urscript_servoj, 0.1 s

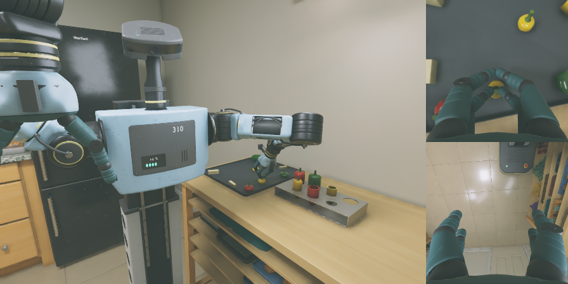R joints -11 133 39 107 -43 95 128, 381 -250 1219, 0 0 -100, 0 100 0, 112, tips 19 -66 131, 19 66 131, -19 66 131, -19 -66 131. L joints 94 26 109 127 87 43 -65, -45 549 912, -50 8 -86, 16 99 0, 0, tips 19 4 131, 19 -8 131, -19 -12 131, -19 9 131. Torso joints 712. Base. Camera 717 -216 1330, -82 52 -23, 54 84 -1
servoj([-0.1997, 2.3291, 0.6758, 1.8590, -0.7489, 1.6566, 2.2412]) # right
rq_move(0) # right
set_thumb([0.019, -0.066, 0.131]) # right
set_index([0.019, 0.066, 0.131]) # right
set_middle([-0.019, 0.066, 0.131]) # right
set_ring([-0.019, -0.066, 0.131]) # right
servoj([1.6430, 0.4477, 1.9092, 2.2133, 1.5235, 0.7449, -1.1398]) # left
rq_move(255) # left
set_thumb([0.019, 0.004, 0.131]) # left
set_index([0.019, -0.008, 0.131]) # left
set_middle([-0.019, -0.012, 0.131]) # left
set_ring([-0.019, 0.009, 0.131]) # left
set_torso([0.712])
set_base([0.000, 0.000, 0.0000])

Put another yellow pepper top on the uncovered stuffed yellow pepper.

servoj([1.6556, 0.4187, 1.8520, 2.2316, 1.4764, 0.7862, -1.1193]) # left
rq_move(254) # left
set_thumb([0.019, 0.001, 0.130]) # left
set_index([0.019, -0.004, 0.129]) # left
set_middle([-0.019, -0.007, 0.129]) # left
set_ring([-0.019, 0.004, 0.129]) # left
set_base([0.000, 0.000, -0.0001])
